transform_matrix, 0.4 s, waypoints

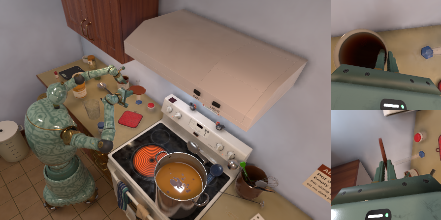R 579 -280 360, 95 19 -26, -26 -4 -97, 9. L 794 137 108, 55 -11 -83, -28 -96 -6, 9. Base. Camera -95 -1315 1375, 51 51 -69, 75 -66 7
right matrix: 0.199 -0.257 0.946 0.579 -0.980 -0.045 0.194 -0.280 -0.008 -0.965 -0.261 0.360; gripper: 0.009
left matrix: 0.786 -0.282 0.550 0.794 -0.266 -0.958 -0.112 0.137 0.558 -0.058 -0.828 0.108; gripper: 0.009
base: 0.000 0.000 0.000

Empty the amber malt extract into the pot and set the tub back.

right matrix: 0.199 -0.255 0.946 0.577 -0.980 -0.044 0.195 -0.281 -0.008 -0.966 -0.258 0.361; gripper: 0.000
left matrix: 0.781 -0.286 0.555 0.785 -0.290 -0.953 -0.084 0.139 0.553 -0.096 -0.828 0.136; gripper: 0.000
